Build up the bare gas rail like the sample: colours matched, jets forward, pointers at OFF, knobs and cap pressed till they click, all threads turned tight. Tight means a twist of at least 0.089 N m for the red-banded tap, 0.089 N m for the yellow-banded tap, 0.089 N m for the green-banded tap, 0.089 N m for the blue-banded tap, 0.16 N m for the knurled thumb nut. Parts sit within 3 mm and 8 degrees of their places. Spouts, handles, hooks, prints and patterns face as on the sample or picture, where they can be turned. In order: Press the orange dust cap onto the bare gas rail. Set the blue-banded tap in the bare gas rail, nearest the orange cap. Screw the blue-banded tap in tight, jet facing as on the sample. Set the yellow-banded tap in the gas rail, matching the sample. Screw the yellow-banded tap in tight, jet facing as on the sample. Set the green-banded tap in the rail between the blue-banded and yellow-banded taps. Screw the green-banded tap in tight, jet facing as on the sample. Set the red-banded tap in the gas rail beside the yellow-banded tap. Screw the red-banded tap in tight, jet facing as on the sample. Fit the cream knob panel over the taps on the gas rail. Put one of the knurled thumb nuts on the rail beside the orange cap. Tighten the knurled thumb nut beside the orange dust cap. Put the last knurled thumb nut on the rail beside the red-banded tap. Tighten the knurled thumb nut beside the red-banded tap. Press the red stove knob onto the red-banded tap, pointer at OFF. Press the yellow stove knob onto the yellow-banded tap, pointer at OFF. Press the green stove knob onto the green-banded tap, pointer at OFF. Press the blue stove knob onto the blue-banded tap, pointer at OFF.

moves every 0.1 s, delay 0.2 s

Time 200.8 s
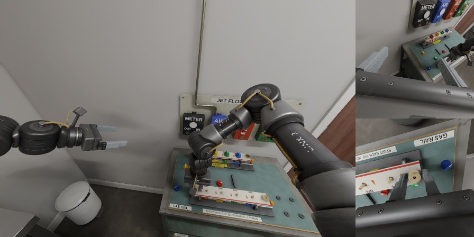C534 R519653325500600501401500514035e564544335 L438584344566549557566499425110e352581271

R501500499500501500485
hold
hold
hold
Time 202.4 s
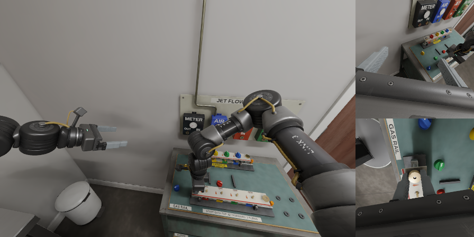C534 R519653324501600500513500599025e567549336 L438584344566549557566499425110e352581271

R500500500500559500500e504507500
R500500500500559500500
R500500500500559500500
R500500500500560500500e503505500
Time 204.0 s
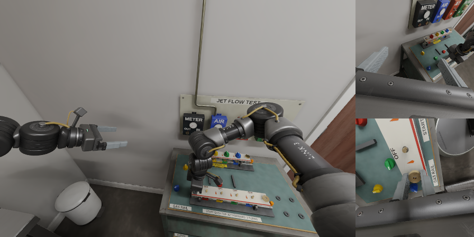C534 R519653325500600500468500405025e572559336 L438584344566549557566499425110e352581271

R500500500500530500500
R500500500500514500500
R500499500500504500500
hold
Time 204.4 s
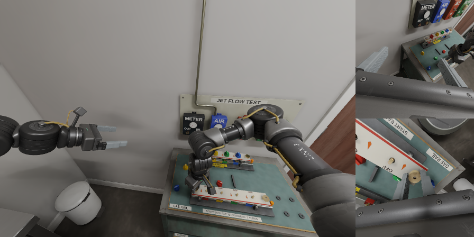C534 R519653324500600501424500435025e573561336 L438584344566549557566499425110e352580271

hold
R500499500500500500510
hold
hold
R500500500
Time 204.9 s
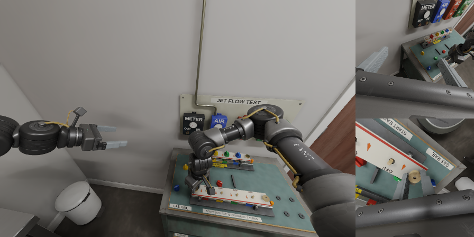C534 R519653324500600501422500437025e573561336 L438584344566549557566499425110e352580271

R500500500500493500500
R500500500500480500500e497496501
R500500499500465500500
R500500500500451500500
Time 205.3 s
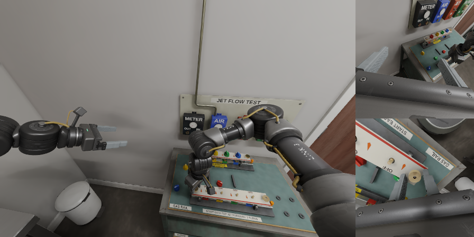C534 R519653325500600501424500435035e573561336 L438584344566549557566499425110e352581271

R501500500500444500500e498493500
R501500500500441500500
R500500499500441500500
R500500500500441500500
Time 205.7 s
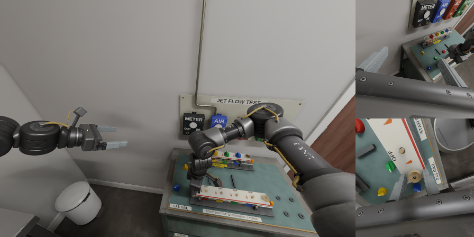C534 R519654325500600500466500406035e572559336 L438584344566549557566499425110e352581271

R500500500500441500500e496493500
R500500500500441500500
R500499500500440500500
R500499500500441500500
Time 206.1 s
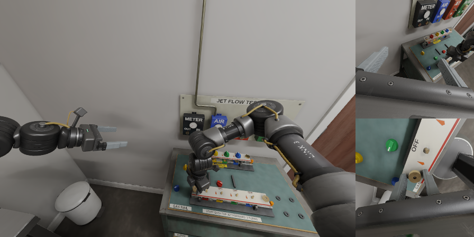C534 R519654325500600500556500417035e572557336 L438585344566549557566499425110e352581271

R500500500500441500500e495492500
R500500500500441500500
R500500500500441500500
R500500500500441500500
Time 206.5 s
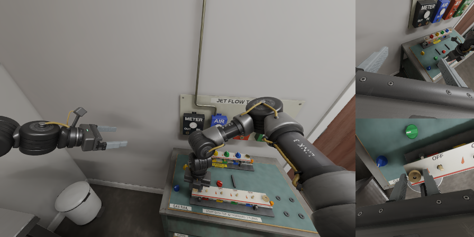C534 R519654325500600499597500476035e570554336 L438584344566549557566499425110e352581271

R500500500500441501500e498492500
R501500500500441501500
R501499500500441500500
R500500499500441500500
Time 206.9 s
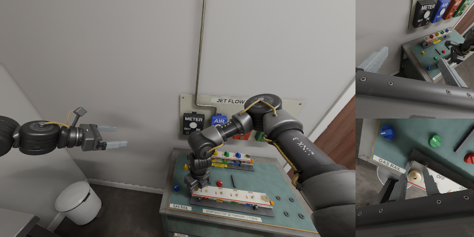C534 R519654325500600499577500564035e569551336 L438585344566549557566499425110e352581271

R499500500500441500500
R500500500500440500500e494492499
R501500500500440500500
R501499499500441500500
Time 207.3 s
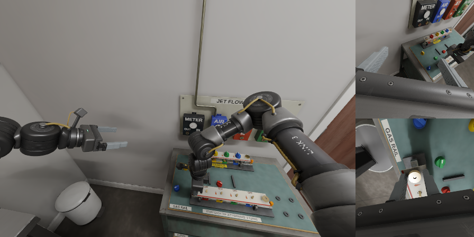C534 R519654325500600500504500600035e567550336 L438585344566549557566499425110e352581271

R500499500500442500500
R500500500500441500500e493492499
R500500500500446500500
R500500500500455500500
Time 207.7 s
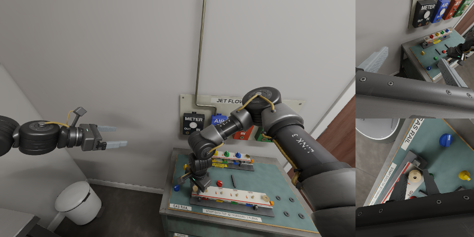C534 R519653324500600500436500577035e565546336 L438584344566549558566499425110e352581271

R500500500500470500500
R500500500500486500500
hold
hold
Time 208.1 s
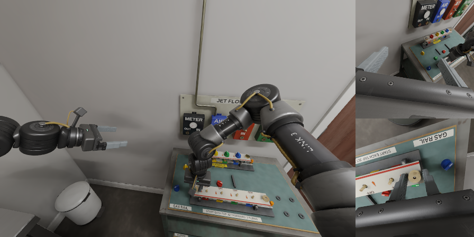C534 R519654325500600501401500514035e564544335 L438584344566549557566499425110e352581271

R500500500500500500485
hold
hold
hold
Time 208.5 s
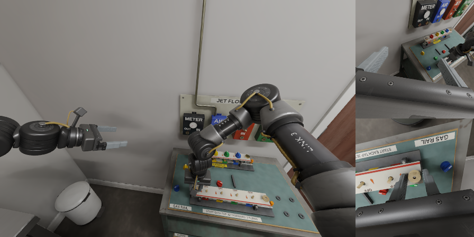C534 R519654325500600501401500510029e564544335 L438584344566549557566499425110e352581271

hold
R500500500500500500493
R500500500500507500500
R500500500500519500500
R500500500500534500504
R500500500500546500500e504503501
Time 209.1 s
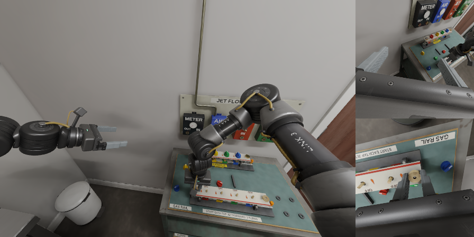C534 R519654325500600500401500514025e564544335 L438584344566549557566499425110e352581271

R500500500500553500500
R500500500500555500500
R500500500500556500500e506506501
R500500500500556500500
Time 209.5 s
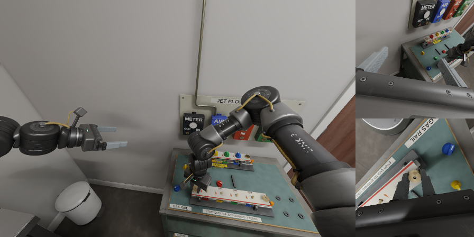C534 R519654325501600500419500559025e565546336 L438585344566549557566499425110e352581271

R500500500500556500500
R500500500500557500500e503505500
R500500500500557500500
R500500500500556500500
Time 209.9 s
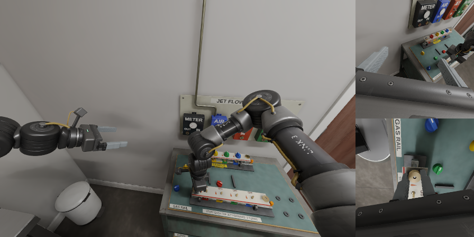C534 R519654325501600500495500600025e567549336 L438585344566549557566499425110e352581271

R500500500500556500500
R500500500500556500500e502504500
R500500500500557500500
R500500500500556500500
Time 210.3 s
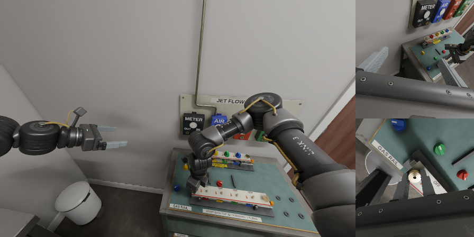C534 R519654324500600499567500574025e569551336 L438584344566549557566499425110e352581271

R500500500500556500500
R500500500500556500500
R500500500500556500500e502503500
R500500500500556500500
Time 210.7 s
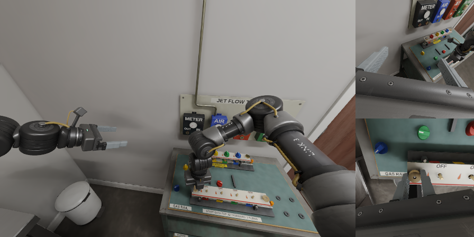C534 R519654324500600499600500503025e570554336 L438584344566549557566499425110e352581271

R500500500500556500500
R500500500500556500500
R500500500500557500500
R500500500500557500500e501504500 Le500499500
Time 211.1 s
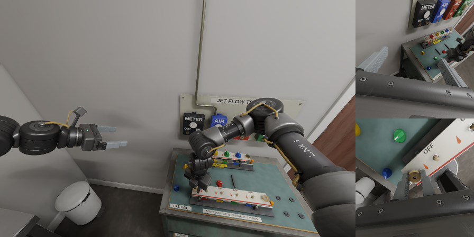C534 R519654324500600500573500432025e571556336 L438584344566549557566499425110e352581271

R500500500500557500500
R500500500500557500504
R500500500500553500500
R501500500500545500500
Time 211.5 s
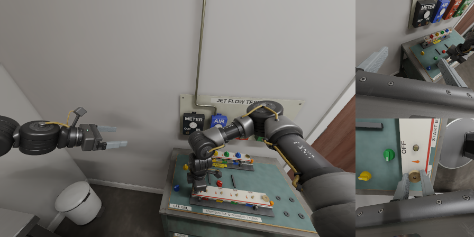C534 R519654325500600500503500400024e572558336 L438584344566549557566499425110e352580271

R501500500500531500500e499501501
R500500500500515500500
R500500500500505500504
hold
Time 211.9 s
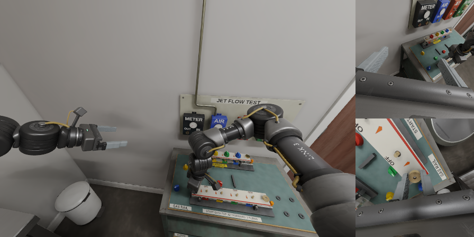C534 R519654324500600500446500416025e573560336 L438584344566549557566499425110e351580271

hold
hold
hold
R500500500500506500500
R500500500500513500500
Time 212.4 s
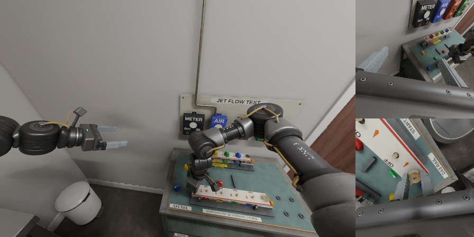C534 R519654325500600500442500418024e573560336 L438584344566549557566499425110e352580271

R500500500500516500500
R500500500500515500504
R500500500500511500500
hold
